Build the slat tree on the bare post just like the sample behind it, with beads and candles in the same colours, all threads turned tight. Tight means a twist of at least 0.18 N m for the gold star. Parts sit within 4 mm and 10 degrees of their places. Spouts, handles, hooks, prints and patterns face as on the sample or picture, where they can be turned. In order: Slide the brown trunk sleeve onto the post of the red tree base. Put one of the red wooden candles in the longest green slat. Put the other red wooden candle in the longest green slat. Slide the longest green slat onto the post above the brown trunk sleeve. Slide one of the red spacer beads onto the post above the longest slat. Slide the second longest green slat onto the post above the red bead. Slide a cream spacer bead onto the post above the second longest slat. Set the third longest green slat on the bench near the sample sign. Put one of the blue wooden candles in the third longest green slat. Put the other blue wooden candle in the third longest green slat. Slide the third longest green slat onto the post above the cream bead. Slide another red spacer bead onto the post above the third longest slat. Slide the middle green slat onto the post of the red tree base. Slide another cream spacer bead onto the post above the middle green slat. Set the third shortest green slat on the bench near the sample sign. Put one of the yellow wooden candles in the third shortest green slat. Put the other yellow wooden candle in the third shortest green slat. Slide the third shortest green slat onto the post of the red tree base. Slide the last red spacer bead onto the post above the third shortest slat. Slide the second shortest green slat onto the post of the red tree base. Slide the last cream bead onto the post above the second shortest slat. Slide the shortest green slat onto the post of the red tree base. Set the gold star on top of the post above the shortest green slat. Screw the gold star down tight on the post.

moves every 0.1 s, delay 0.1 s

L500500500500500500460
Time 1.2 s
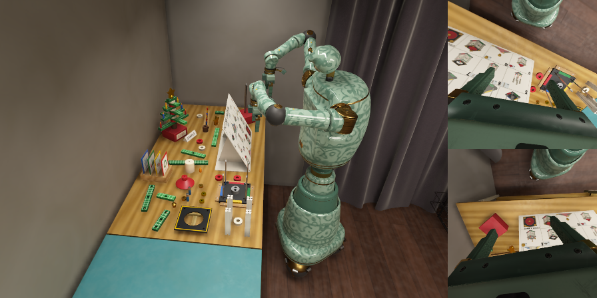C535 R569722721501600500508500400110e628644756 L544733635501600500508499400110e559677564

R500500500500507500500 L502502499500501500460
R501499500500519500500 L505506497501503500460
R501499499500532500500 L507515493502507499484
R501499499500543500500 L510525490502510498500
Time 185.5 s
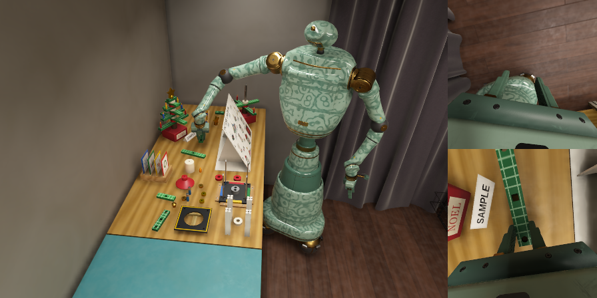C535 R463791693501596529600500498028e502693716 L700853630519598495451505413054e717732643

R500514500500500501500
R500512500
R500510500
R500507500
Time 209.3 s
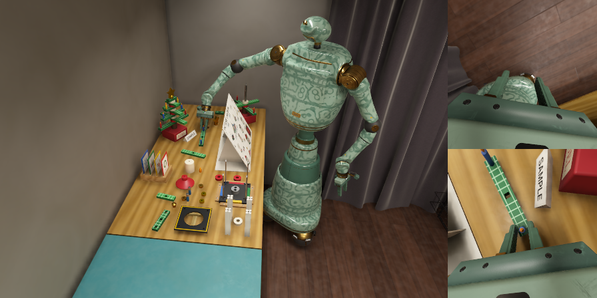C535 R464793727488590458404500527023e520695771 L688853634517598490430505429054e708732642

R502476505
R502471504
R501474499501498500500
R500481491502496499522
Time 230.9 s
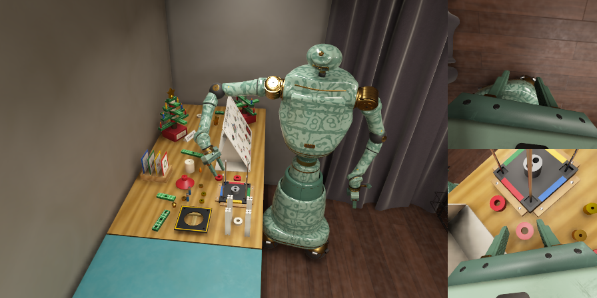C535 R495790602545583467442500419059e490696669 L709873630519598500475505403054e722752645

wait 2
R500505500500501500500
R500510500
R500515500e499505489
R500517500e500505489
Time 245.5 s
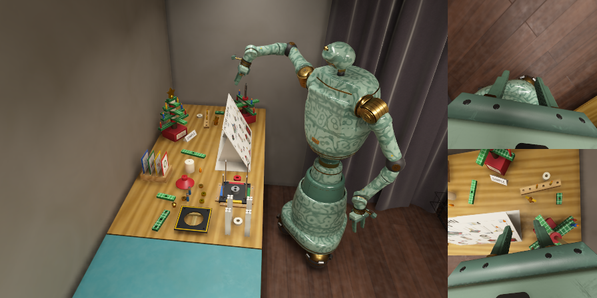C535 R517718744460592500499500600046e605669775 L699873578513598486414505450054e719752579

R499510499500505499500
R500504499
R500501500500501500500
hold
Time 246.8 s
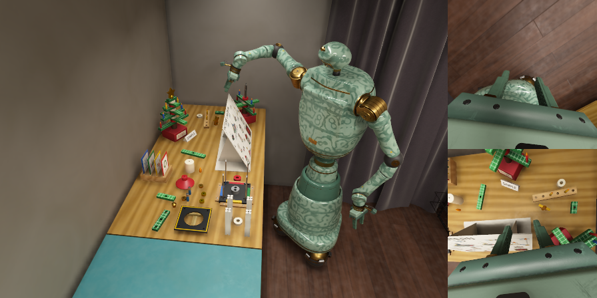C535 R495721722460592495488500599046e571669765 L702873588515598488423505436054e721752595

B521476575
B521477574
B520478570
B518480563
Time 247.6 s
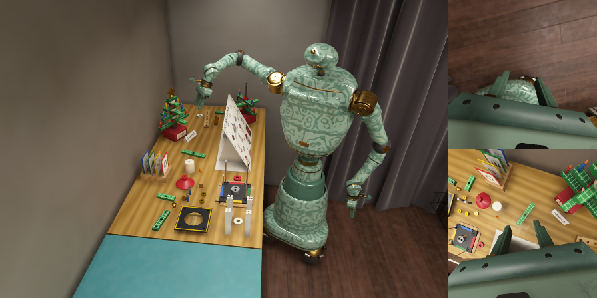C535 R461721664465592482454500589046e521669734 L701873610519598495450505414054e717752621

hold
hold
hold
hold
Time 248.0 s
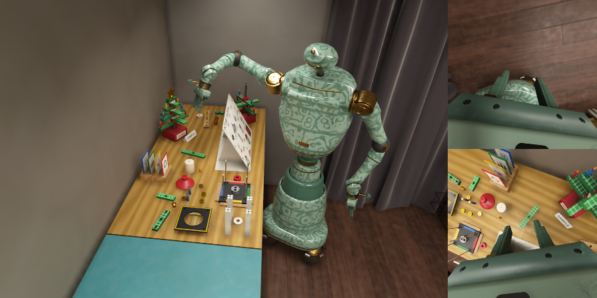C535 R460721660465592481452500588046e518669731 L701873611518598495452505413054e717752623

hold
hold
R500504500500502500500
R500509499500505499500
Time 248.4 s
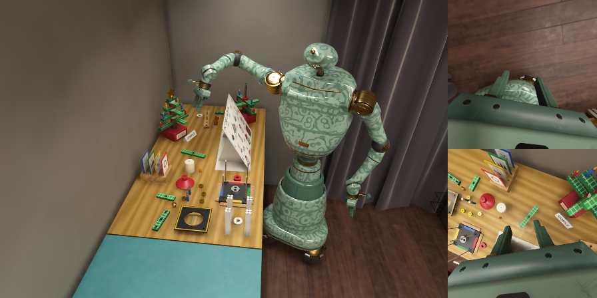C535 R460721660465592481452500588046e518670731 L701873611519598495452505413054e717752623

R500517498501508498500
R500524498501511498500
R500530498501515498500
R500534498501517498500
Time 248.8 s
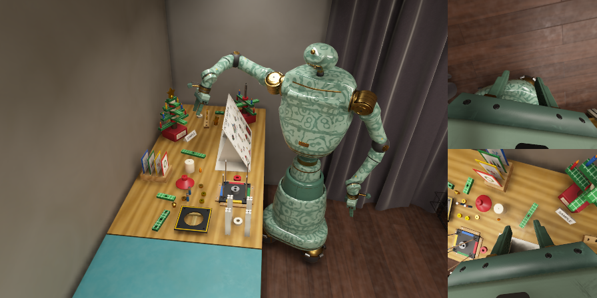C535 R459729659465593487465500594046e514671728 L701873611519598495452505413054e717752623

R500537498501517497500
R500537499500518497500
R500537499500518497500
R500536499500518497500
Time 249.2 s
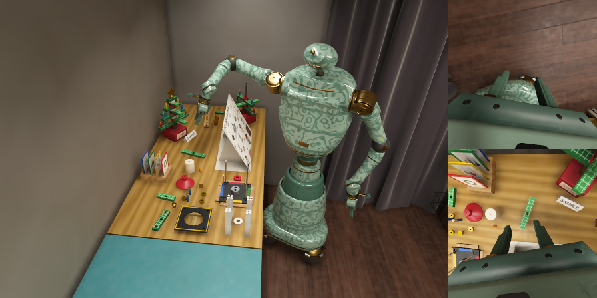C535 R459745659467594496490500600046e509676723 L701873611519598495452505413054e717752623

R501537500500517497500
R501538500500517497500
R501542500500517497500
R501545500499517497500
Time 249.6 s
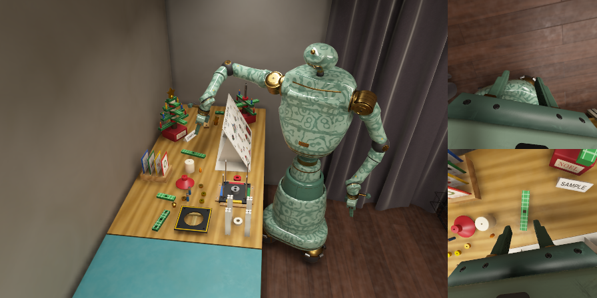C535 R460761659471596504516500599046e504683716 L701873611519598495452505413054e717752623

R501546500499514498500
R501544500500510499500
R500538499500507499500
R500532500500504499500
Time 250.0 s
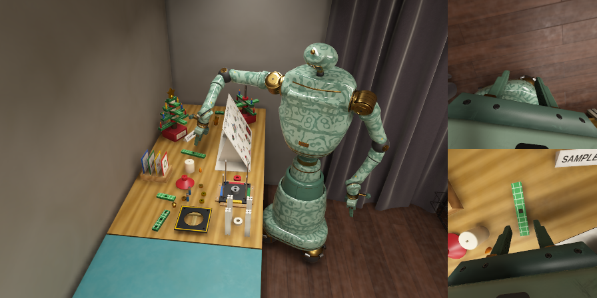C535 R460781659475596509534500594046e500692709 L701873611519598495452505413054e717752623

R501524500
R501516500
R500507500
R500502500
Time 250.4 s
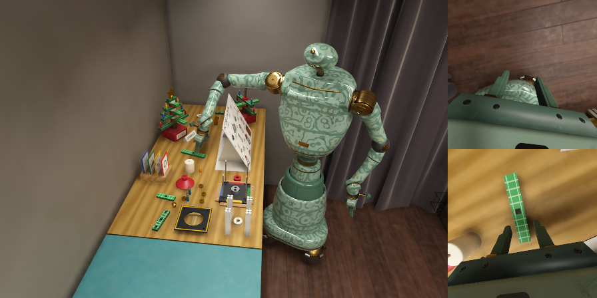C535 R460790659476597510536500593046e500695706 L701873611519598495452505413054e717752623

hold
hold
hold
R498503499
R496508498
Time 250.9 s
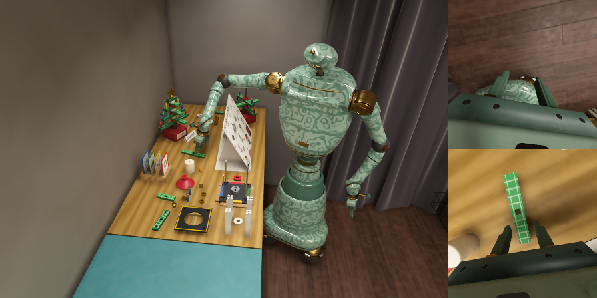C535 R460790659476597510536500593046e499696706 L701873611519598495452505413054e717752623

R497514498499501500500
R498517499
R500515500
R500510500
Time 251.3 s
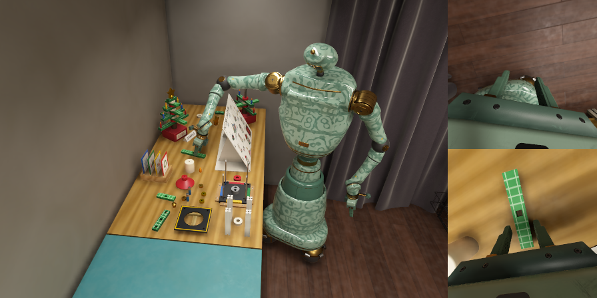C535 R459796658476597509537500593046e499700703 L701873611519598495452505413054e717752623

R500505500
hold
hold
R500499500500500500460
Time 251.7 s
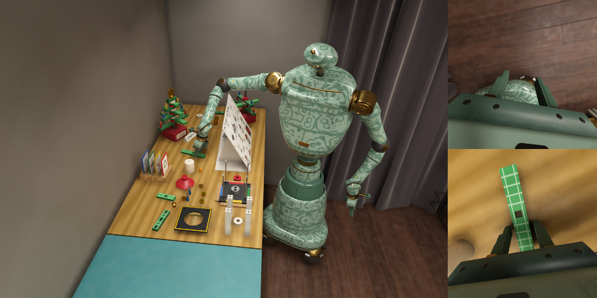C535 R459799658476597509537500593046e499700703 L701873611519598495452505413054e717752623

R500499500500500500460
R500499500500500500469
hold
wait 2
R500491500
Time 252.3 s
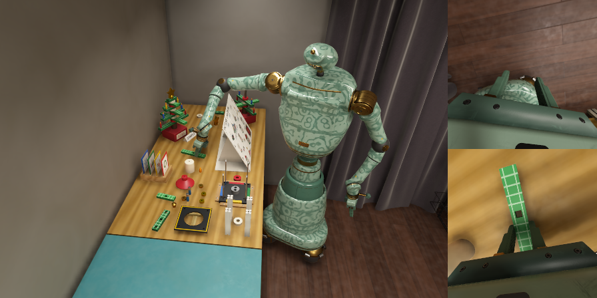C535 R459798658476597509537500593028e499700703 L701873611519598495452505413054e717752623

R500481500
R501467500
R501456501
R502449501
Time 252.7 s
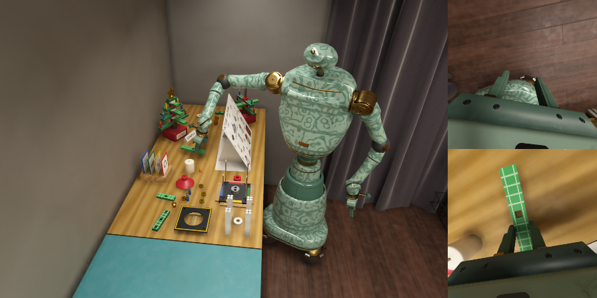C535 R459786658476597509537501593028e500694707 L701873611519598495452505413054e717752623

R504446501
R506445502
R508445503
R510445504e510484517
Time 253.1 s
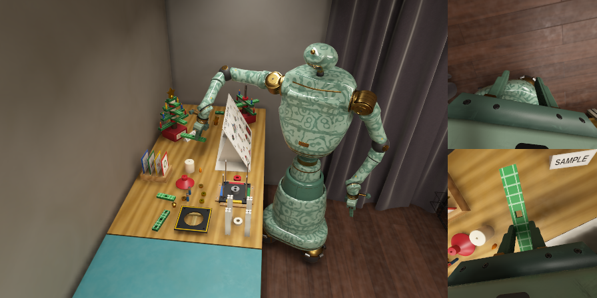C535 R461763659476597509537501593028e503684715 L701873611519598495452505413054e717752623

R512445505e511487516
R515447506
R518448507501501500500
R522449508501506500500
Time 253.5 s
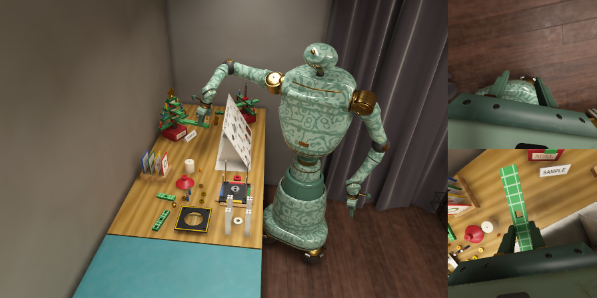C535 R467740661475596509538501593028e508677722 L701873611519598495452505413054e717752623

R525451509500511499500
R526456509500515499500
R526462510500518499500
R526467509500519499500
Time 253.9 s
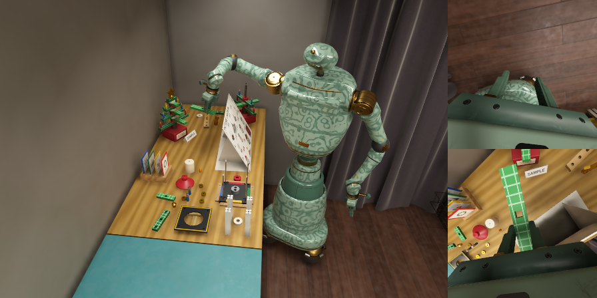C535 R477721665478597514555501583028e512672726 L701873611519598495452505413054e717752623

R527469509500519499500e504495503
R528471509501519499500
R529473509501519499500
R530474507500519499500e508481502
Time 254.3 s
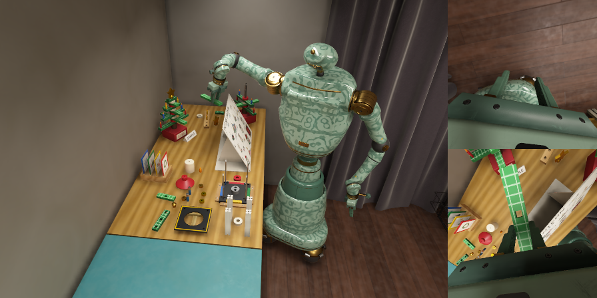C535 R489709669482596520576501565028e514669728 L701873611519598495452505413054e717752623

R529475504500519499500e510475501
R524478499500517499500e506478497
R517482493500514499500e500482491
R504488484500514499500e492484483
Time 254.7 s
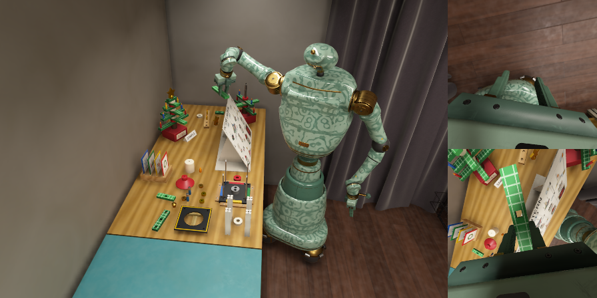C535 R499699669488597523589501545028e517660726 L701873611519598495452505413054e717752623

R492493477500515499500e487484476
R481499473500517500500e483488471
R476502471499518500500e481494469
R473507472499519500500
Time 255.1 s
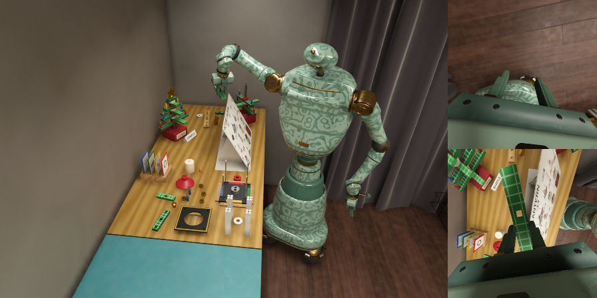C535 R493698658494596526598500522028e510655714 L701873611519598495452505413054e717752623

R473510473499519500500
R474512475499518500500
R476513478499517501500
R480513482499514501500
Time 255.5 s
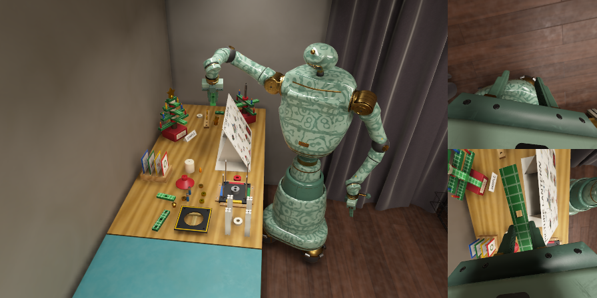C535 R482703648501596526600500495028e504654702 L701873611519598495452505413054e717752623

R484513486500511500500
R488511490500507500500
R492508494499505501500
R496504497
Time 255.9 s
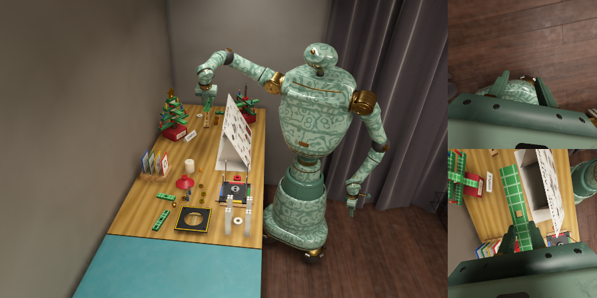C535 R477707643504597526599500483028e502655696 L701873611519598495452505413054e717752623

R499501500500501500500
hold
hold
hold
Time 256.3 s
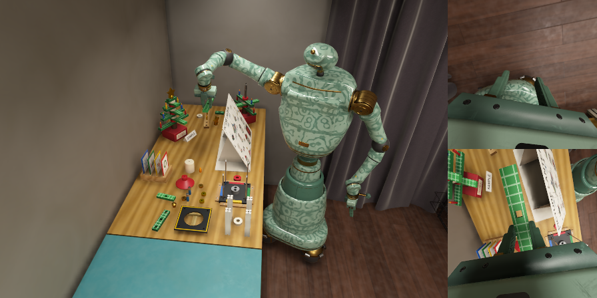C535 R477708643504597526598500483028e502656696 L701873611519598495452505413054e717752623

B499500494
B496500484
B493499472
B491499461
B488499451
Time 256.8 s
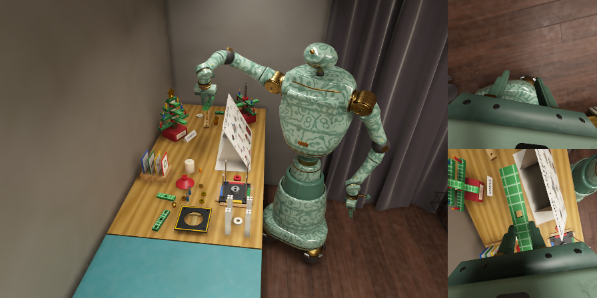C535 R477708653506596526597500477028e506656708 L699873609518598494447505416054e715752619

B486499442
B484499435
B483499428
B482499423
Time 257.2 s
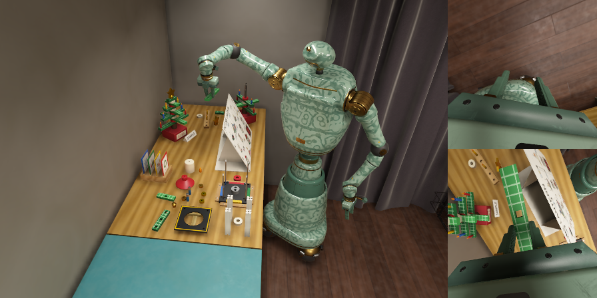C535 R481708686510597524592500460028e521656736 L692873603517598491433505426054e709752609

B481499421
B481499420
B481499421
B481499423
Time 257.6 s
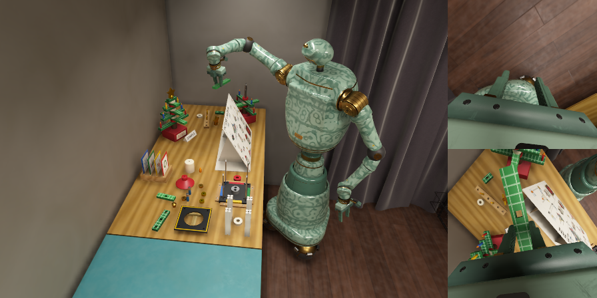C535 R496708727516597521580500440028e546656767 L681873597514598487417505444054e699752599

B482499428
B484499434
B486499441
B488499450
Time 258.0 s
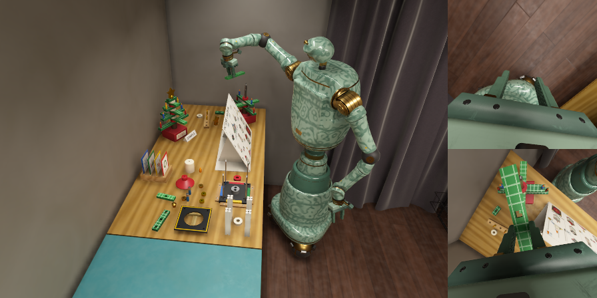C535 R517708760519597517566500425028e572656788 L671873595511598484407505462054e690752593

B491499460
B494499472
B496500483
hold
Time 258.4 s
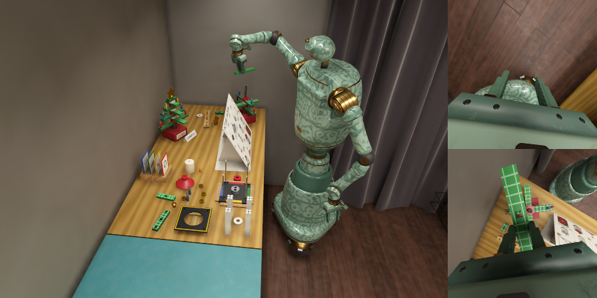C535 R530708775521597515557500418028e586656795 L666873594510598483404505473054e685752591

hold
hold
hold
hold
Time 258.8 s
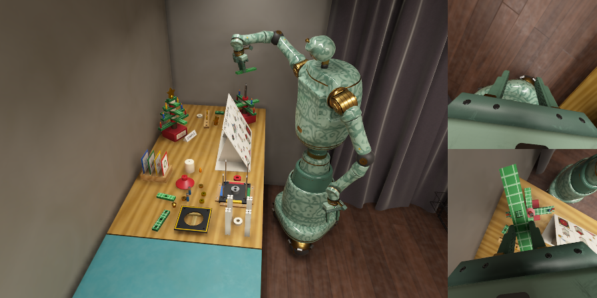C535 R530708775521597515557500418028e586656795 L666873594510598483404505473054e685752591

hold
hold
R497503499500501500500
R494508499500503500500
R491516498500504500500
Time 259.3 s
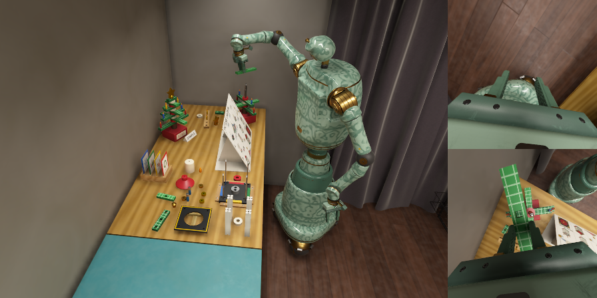C535 R530709775522597515556500417028e584656795 L666873594509598483404505473054e685752591

R490522497500505500500
R491524497500504500500
R494523498499503500500
R497518499
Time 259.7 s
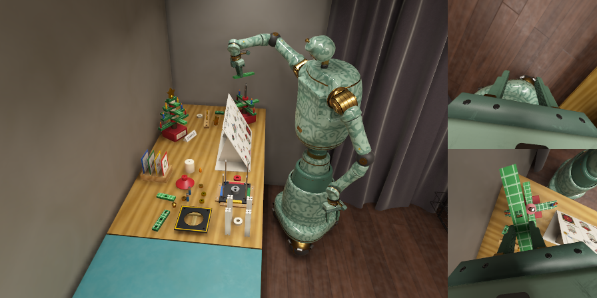C535 R526718774523596514551500414028e580660793 L666873594510598483404505473054e685752591

R499512500500501501500
R500506500
hold
hold
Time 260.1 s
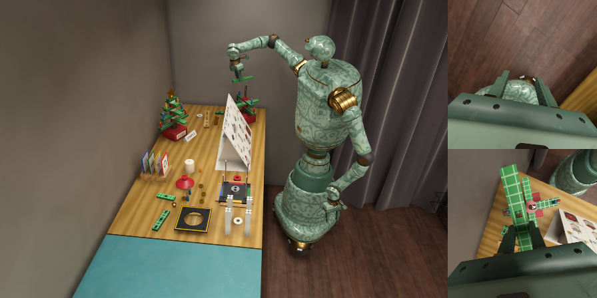C535 R525723774522597513550500413028e580661794 L666873594509598483404505473054e685752591

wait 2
R505500494
R510501488
R512503485
R512504486
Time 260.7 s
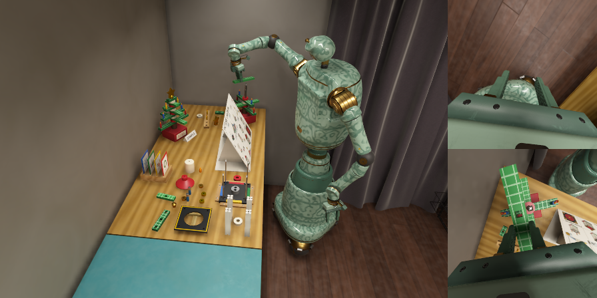C535 R528723771522597513550500413028e581662795 L666873594510598483404505473054e685752591

R508508491
R503511497
R501512500500501499500
R500511500
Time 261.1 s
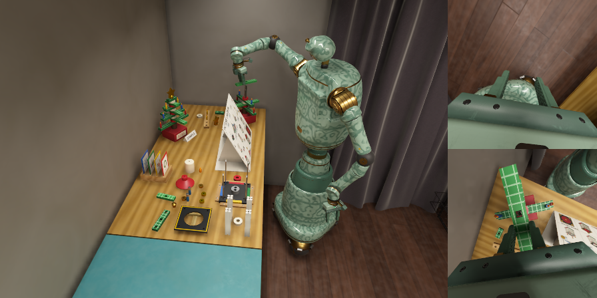C535 R531727768522597513550500413028e581664796 L666873594509598483404505473054e685752591

R500511500
R500512500e499508502
R500519500e498511502
R500526500
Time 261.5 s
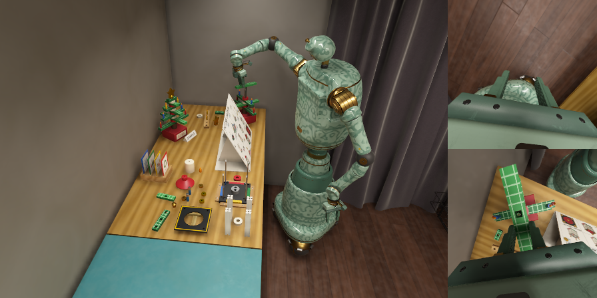C535 R531733768523596513549500413028e580667796 L666873594509598483404505473054e685752591

R500532500
R500534500
R500531500
R500525500
